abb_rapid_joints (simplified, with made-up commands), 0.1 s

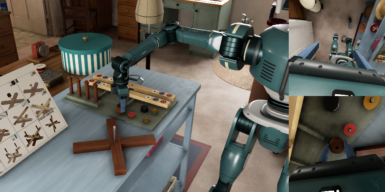R joints 102 104 -118 91 -93 73 27, 276 -611 889, 0 1 -100, 63 78 1, 42. L joints 151 41 -110 110 140 -97 64, 316 157 1264, 0 0 -100, 0 -100 0, 110. Torso joints 429. Base. Camera 1158 112 1604, -72 -49 -50, -57 82 2
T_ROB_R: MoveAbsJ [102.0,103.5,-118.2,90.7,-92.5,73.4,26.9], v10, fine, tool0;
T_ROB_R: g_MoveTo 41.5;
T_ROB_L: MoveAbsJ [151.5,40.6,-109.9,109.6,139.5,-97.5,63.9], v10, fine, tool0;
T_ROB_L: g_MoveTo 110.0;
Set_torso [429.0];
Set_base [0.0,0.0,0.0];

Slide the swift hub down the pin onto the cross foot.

T_ROB_R: MoveAbsJ [102.3,102.8,-113.6,92.4,-92.7,78.4,24.8], v200, fine, tool0;
T_ROB_R: g_MoveTo 31.6;
T_ROB_L: MoveAbsJ [151.4,40.6,-109.9,109.5,139.5,-97.5,63.9], v10, fine, tool0;
Set_base [0.2,-0.3,0.0];
